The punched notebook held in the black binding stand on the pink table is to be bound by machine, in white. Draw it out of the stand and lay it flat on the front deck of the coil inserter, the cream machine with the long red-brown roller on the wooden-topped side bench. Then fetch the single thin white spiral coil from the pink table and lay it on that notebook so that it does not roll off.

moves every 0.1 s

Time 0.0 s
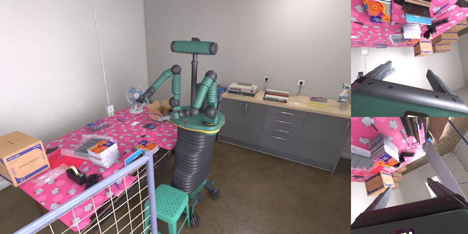C525 R404663647447544428573482434110e500583689 L470663597406531517473468409110e568583623

R501498500500500500460 L501499500
R501499500501499500460 L502499500499501500500
R502500499502498501460 L503499499497502499500
R502503496504495502460 L505499496494503498500
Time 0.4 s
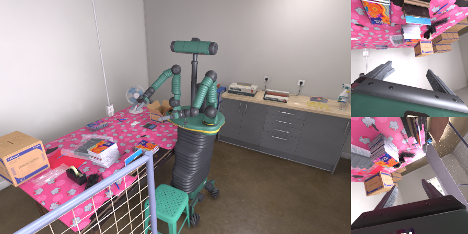C525 R404664646448545428575484436069e500583689 L470664597407532518471466411110e568583623

R503505493507492503464 L506500493491505496500
R503506492510490504500 L508500490488507495500
R503507490512489505500 L509501488486508494500
R504508489512487505500 L510501487485509494500
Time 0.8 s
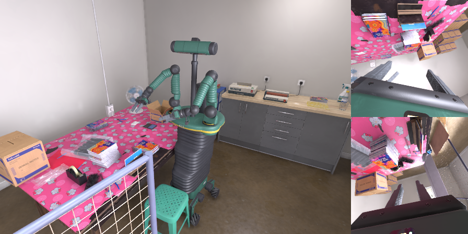C525 R405667642456553428585497447040e497582689 L473664592412542521459453422110e569583624

R504509489512487505500 L510501487484509493500
R504509490512487505500 L510501487484509493500
R504509490513487505500 L510500487485509494500
R504508490513487506500 L510500487485509494500
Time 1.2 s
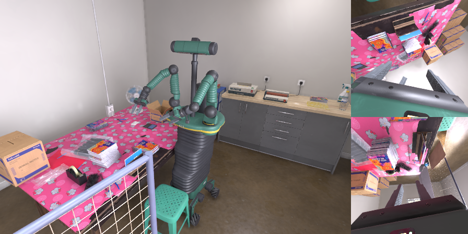C525 R406672638466563431593512465040e493582688 L477665587419555521445442440110e570583624

R504508490513487506500 L510501487484509493500
R504509490512487505500 L510501487484509493500
R503508491512487505500 L510501487485509494500
R503508491512487505500 L510501487485509494500
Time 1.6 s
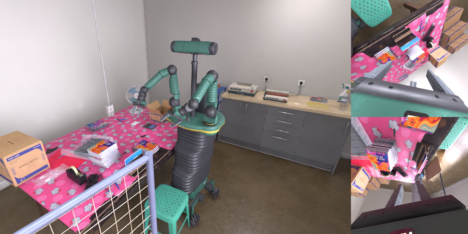C525 R407676633473573437596524487040e490583688 L481666581428567517432437463110e570583624

R503509491513487505500 L511500486484509493500
R503509491513488505500 L510500486484509493500
R503508491513488505500 L510500486485509494500
R503508491512487505500 L511500486485509494500
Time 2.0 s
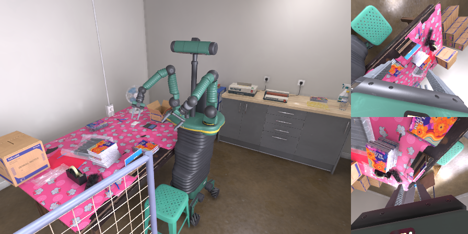C525 R408680629478582447594532510040e486583686 L485667575437577510423438487110e571583625

R503508491512487505500 L511500486484508494500
R503508491513487505500 L510500486484508494500
R503508492513487505500 L510499486484509493500
R502508491512487505500 L510499485484509493500
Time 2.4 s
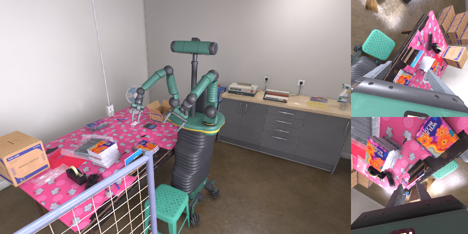C525 R408685625481589459587534535040e482584684 L489667568445584499417446512110e572582626

R502507491512487506500 L510499485485509493500
R502508491512487506500 L510499485485509494500
R501507491512487506500 L510499485484509494500
R501508491511487506500 L510499485484509494500
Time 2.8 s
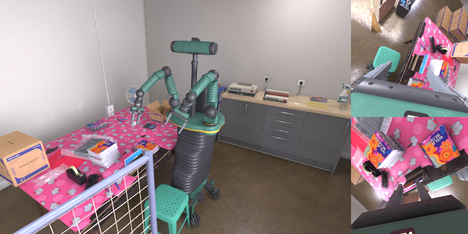C525 R408688621480594472576533556040e477585680 L492667561452587486416459534110e572582628

R502509491509486506500 L510499486485509493500
R502510490507485507500 L510499486485508493500
R502511490505484507500 L510498485484508494500
R501512490503483507500 L510498485484509494500
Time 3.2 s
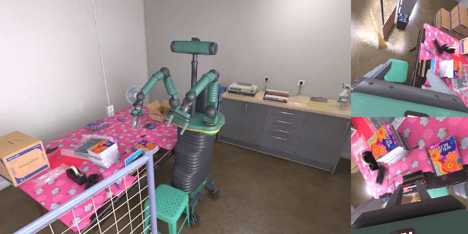C525 R409694616477594476557533575040e474586677 L496667555458586472418477552110e574582629

R501512490503483508500 L509498485484509493500
R501512489503483508500 L508498486485508494500
R502512488503483507500 L508497488487507495500
R502512488502483507500 L507498491490506496500
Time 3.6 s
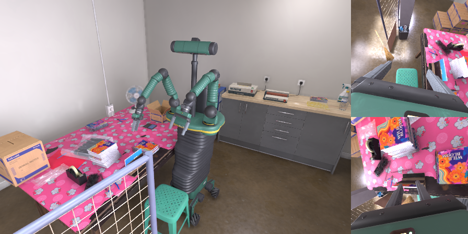C525 R409699611473593474533534588040e471588674 L499667549461583460424495565110e575582631

R502511489502483508500 L505498494493504497500
R501511489502483508500 L503498497
R501512489503483508500
R501513489503483507500 L501499500
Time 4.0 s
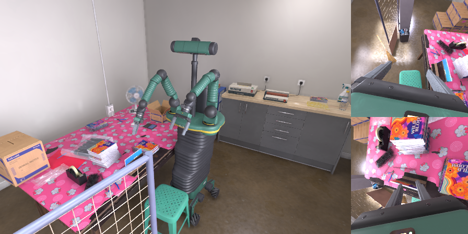C525 R409705606470591470506533594040e467590671 L500667548462582458426500567110e575582631

R501512488502483507500
R501511488502484508500 L501499500499500500500
R502512489502484508500
R502511489502483508500 L502499501500500500500
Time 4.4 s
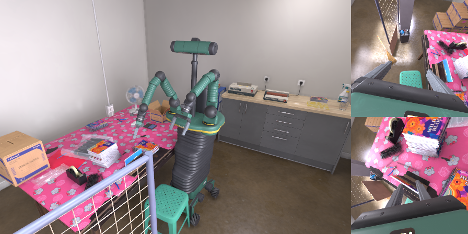C525 R409711601468588465479529593040e465592666 L500667548462582457426500567110e575582632

R502511489503483507500
R502511488503483507500
R501512488503483508500
R501512489502483508500 L501498501
